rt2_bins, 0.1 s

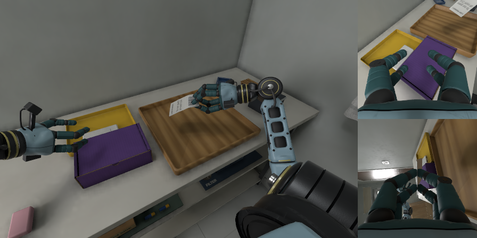R 449 -401 188, 74 60 -30, -20 -23 -95, 0, tips 19 -6 130, 19 5 130, -19 5 130, -19 -6 130. L 571 -40 168, 32 -79 -52, -93 -37 -2, 40, tips 19 28 131, 19 -28 131, -19 -28 131, -19 28 131. Base. Head -39 41. Camera 118 -54 521, 58 -47 -66, -63 -78 0

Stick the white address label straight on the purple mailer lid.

0 135 145 128 128 129 137 255 128 128 128 128 128 128 128 128 128 128 128 128 128 128 128 128 128 128 164 128 128 128 128 128 128 128 128 128 128 128 128 128 128 128 128 128
